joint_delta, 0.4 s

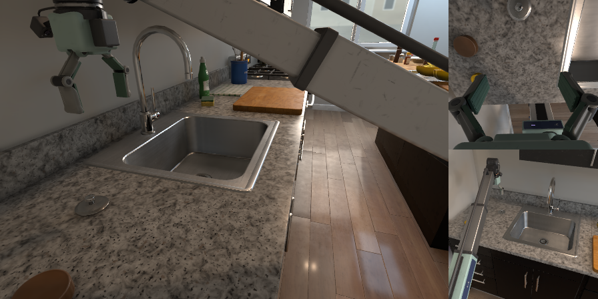R joints -12 115 259 238 0 -115 12, 895 181 1150, 1 0 -100, 0 -100 0, 96. Torso joints 476. Base. Camera 563 498 1254, 31 -85 -43, -94 -33 -2

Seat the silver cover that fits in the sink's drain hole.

R500478502502497517494475 B500500500
